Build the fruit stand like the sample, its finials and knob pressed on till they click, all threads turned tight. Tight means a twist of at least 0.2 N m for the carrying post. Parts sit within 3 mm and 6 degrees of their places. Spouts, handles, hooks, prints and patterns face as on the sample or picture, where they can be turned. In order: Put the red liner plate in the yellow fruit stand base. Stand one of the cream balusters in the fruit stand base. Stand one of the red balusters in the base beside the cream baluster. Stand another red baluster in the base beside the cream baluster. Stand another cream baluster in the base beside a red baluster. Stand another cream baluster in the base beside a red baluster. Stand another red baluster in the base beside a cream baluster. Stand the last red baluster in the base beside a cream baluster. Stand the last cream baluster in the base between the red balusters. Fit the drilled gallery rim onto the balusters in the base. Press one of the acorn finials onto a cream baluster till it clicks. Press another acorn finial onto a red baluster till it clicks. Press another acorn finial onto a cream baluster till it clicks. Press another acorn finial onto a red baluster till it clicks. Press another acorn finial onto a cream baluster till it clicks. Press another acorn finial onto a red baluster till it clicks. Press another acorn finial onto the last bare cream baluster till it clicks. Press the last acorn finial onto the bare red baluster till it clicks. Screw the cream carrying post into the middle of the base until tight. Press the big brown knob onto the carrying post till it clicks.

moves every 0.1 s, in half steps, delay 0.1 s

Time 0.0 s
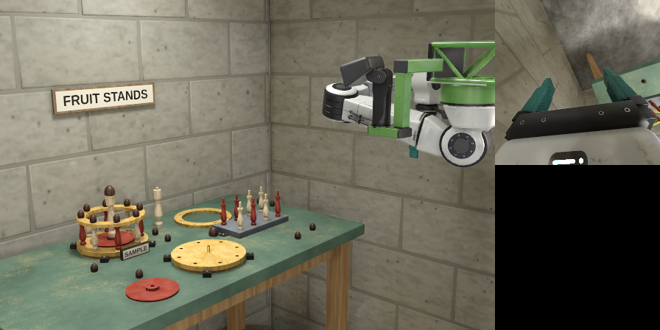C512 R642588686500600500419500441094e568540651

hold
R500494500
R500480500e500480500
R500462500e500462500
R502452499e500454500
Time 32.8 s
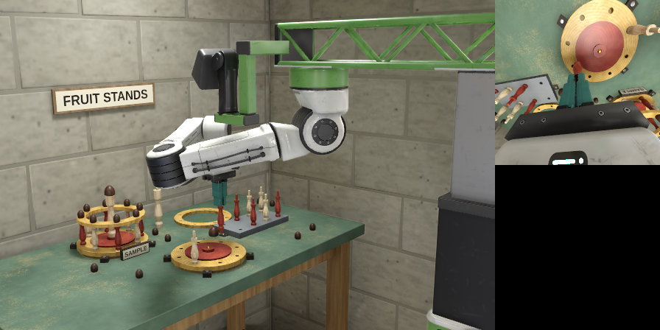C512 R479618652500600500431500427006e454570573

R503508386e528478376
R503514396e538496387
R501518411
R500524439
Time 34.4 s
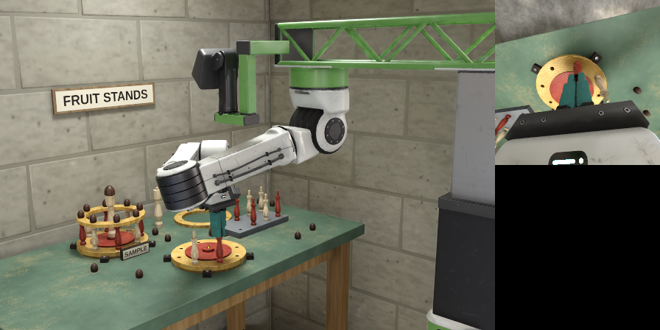C512 R480631619500600500431500427006e466572538

R500528500
R500530500
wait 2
R500514500498500499511
R500502500498500499516
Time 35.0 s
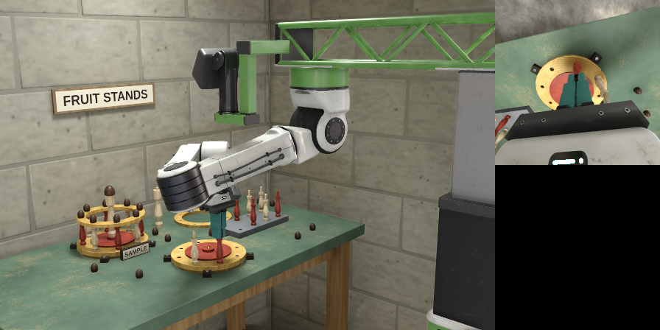C512 R480631619500600500431500427006e466573538

R500500500
hold
hold
hold
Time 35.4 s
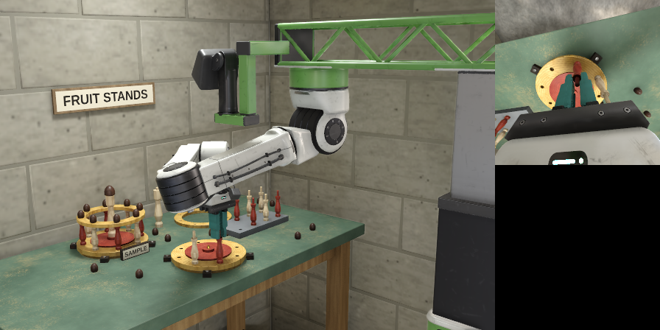C512 R480631619501600499431500427020e466573538

hold
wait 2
R500494500e498488499
R500480500e498476499
R500464500e500464500
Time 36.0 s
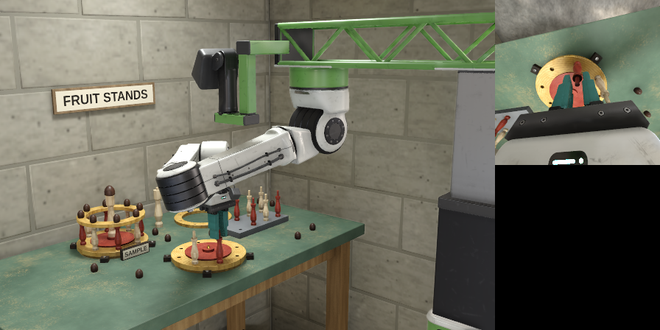C512 R480630619501600499431500427022e466572538

R500454500e500456500
R501454498e500452500
R501460498e501458498
R500472500e501470498
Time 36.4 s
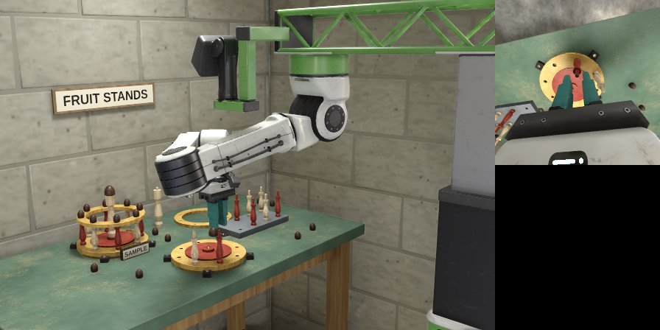C512 R479622619501600499431500427022e466563538

hold
hold
hold
hold
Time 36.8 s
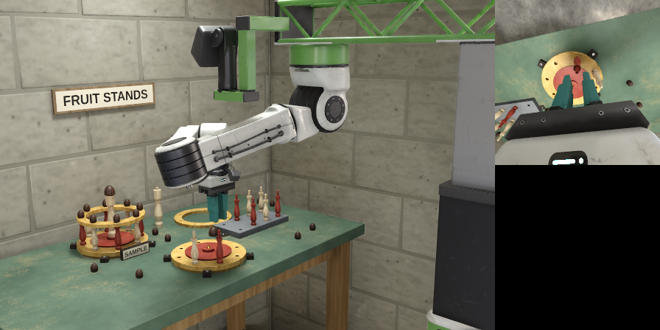C512 R479618619501600499431500427022e466560538

hold
R504488509500500500503
R507478523
R515476547
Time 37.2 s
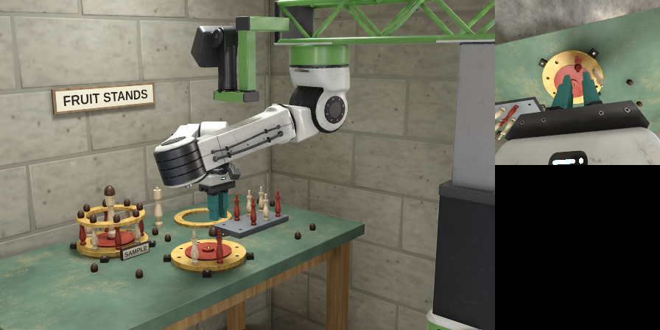C512 R480617621501600499431500427022e465559539

R521480569
R526486591
R529492601
R530498603502500501500e473504622
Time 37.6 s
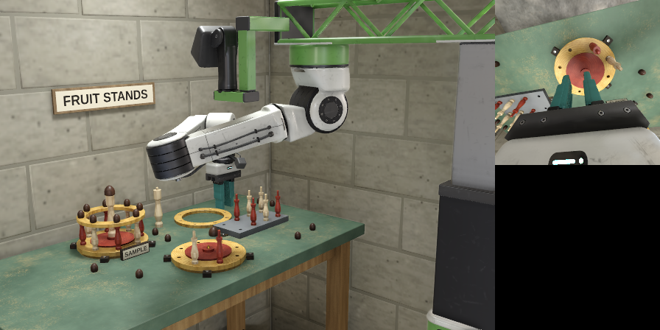C512 R484613636501600499431500427025e458560555

R530502603e483504619
R530504603e492502620
R530504603
R528504602
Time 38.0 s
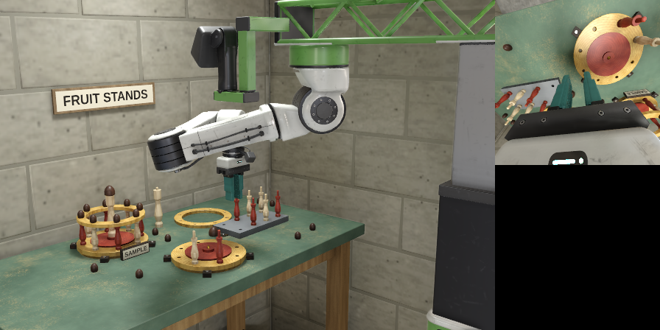C512 R491614658500600499431500427025e454561582

R530504603
R530506603e521496607
R528506602
R528510602
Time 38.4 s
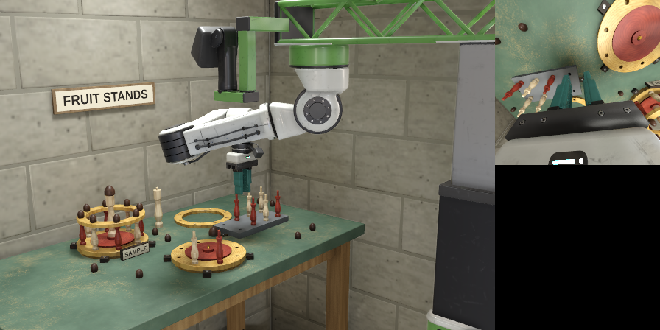C512 R497615680500600499431500427025e457561605

R526514601
R525520593
R521524576e536500567
R515526552
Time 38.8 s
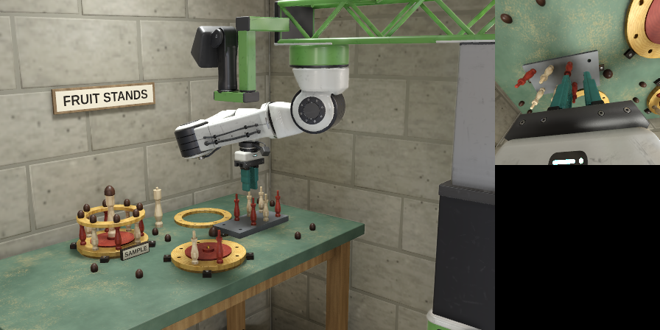C512 R503618700500600499431500427025e465562625

R505524529
R500516512
R501506503502500501500
hold
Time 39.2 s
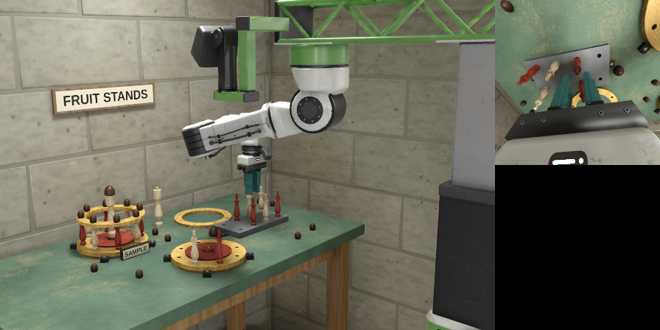C512 R504622706500600500431500427025e469563631

hold
R498498499
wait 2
R498498499
hold
